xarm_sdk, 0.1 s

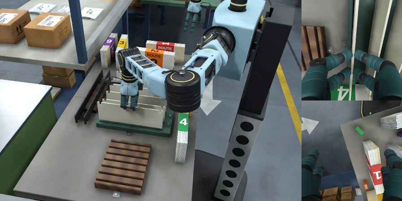R 312 -344 182, 0 0 -100, 0 100 0, 112, tips 19 -66 131, 19 66 131, -19 66 131, -19 -66 131. L 334 349 102, 1 1 -100, 29 -96 -1, 0, tips 19 10 128, 19 -5 127, -19 -7 128, -19 8 128. Base. Camera -83 1088 811, 32 -71 -62, -91 -42 2
right.set_servo_cartesian([312.3, -343.7, 181.9, -179.9, -0.1, -180.0])
right.set_gripper_position(850)
right.move_thumb(18.6, -65.9, 131.1)
right.move_index(18.6, 65.7, 131.2)
right.move_middle(-18.6, 65.7, 131.2)
right.move_ring(-18.6, -65.7, 131.2)
left.set_servo_cartesian([333.9, 348.6, 101.6, -179.6, -0.7, 17.0])
left.set_gripper_position(0)
left.move_thumb(18.6, 10.2, 127.9)
left.move_index(18.6, -5.3, 127.0)
left.move_middle(-18.6, -7.0, 127.7)
left.move_ring(-18.6, 8.0, 127.6)
base.move(0.0, 0.0, 0.0)

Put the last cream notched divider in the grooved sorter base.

right.set_servo_cartesian([312.2, -343.9, 181.9, -179.9, -0.1, -180.0])
left.set_servo_cartesian([332.7, 349.3, 96.1, -179.8, -1.0, 17.7])
left.move_thumb(18.6, 4.5, 125.5)
left.move_index(18.6, 4.4, 122.3)
left.move_middle(-18.6, 6.1, 121.3)
left.move_ring(-18.6, -5.4, 121.0)
base.move(-0.1, -0.1, 0.0)
